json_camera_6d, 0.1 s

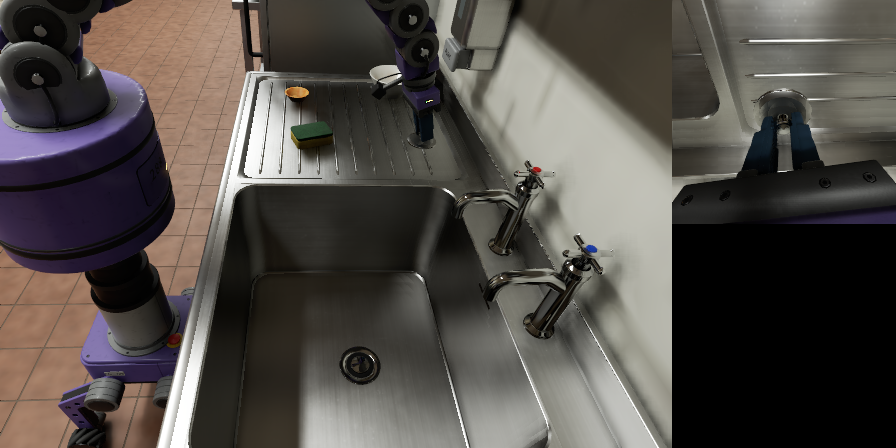R 205 -213 962, 23 66 71, -24 -67 70, 19. Base. Camera 1472, 5 -73 -68
{"arm": {"position": [0.205, -0.213, 0.962], "rotation": [-0.942, 0.335, 0.000, -0.239, -0.672, 0.701], "gripper": 0.019}, "base": [0.000, 0.000, 0.000]}

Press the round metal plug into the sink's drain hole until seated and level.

{"arm": {"position": [0.186, -0.192, 0.917], "rotation": [-0.958, 0.283, 0.041, -0.171, -0.681, 0.712], "gripper": 0.000}, "base": [0.000, 0.000, 0.000]}
